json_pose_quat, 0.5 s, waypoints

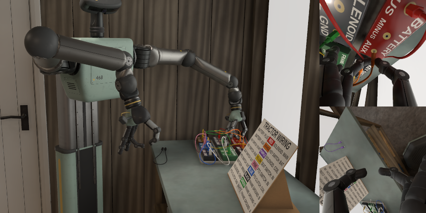R 500 -130 236, 37 9 -93, -88 -28 -38, 22, tips 0 -21 129, 23 103 129, 0 19 130, -23 102 129. L 387 707 80, 30 -19 -94, 36 93 -7, 4, tips 0 12 144, 23 -79 145, 0 -9 146, -23 -79 144. Base. Camera 1336 -970 606, -67 72 -19, 73 68 1
{"right": {"position": [0.500, -0.130, 0.236], "rotation": [0.148, -0.791, 0.581, -0.123], "gripper": 0.022, "thumb": [0.000, -0.021, 0.129], "index": [0.023, 0.103, 0.129], "middle": [0.000, 0.019, 0.130], "ring": [-0.023, 0.102, 0.129]}, "left": {"position": [0.387, 0.707, 0.080], "rotation": [0.166, 0.176, 0.968, -0.068], "gripper": 0.004, "thumb": [0.000, 0.012, 0.144], "index": [0.023, -0.079, 0.145], "middle": [0.000, -0.009, 0.146], "ring": [-0.023, -0.079, 0.144]}, "base": [0.000, 0.000, 0.000]}

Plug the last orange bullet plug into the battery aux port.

{"right": {"position": [0.501, -0.130, 0.236], "gripper": 0.023, "thumb": [0.000, -0.022, 0.129], "index": [0.023, 0.103, 0.130], "ring": [-0.023, 0.103, 0.130]}, "left": {"position": [0.387, 0.707, 0.073], "rotation": [0.180, 0.176, 0.965, -0.068], "gripper": 0.000, "thumb": [0.000, -0.015, 0.129], "middle": [0.000, 0.029, 0.118], "ring": [-0.023, -0.079, 0.145]}}
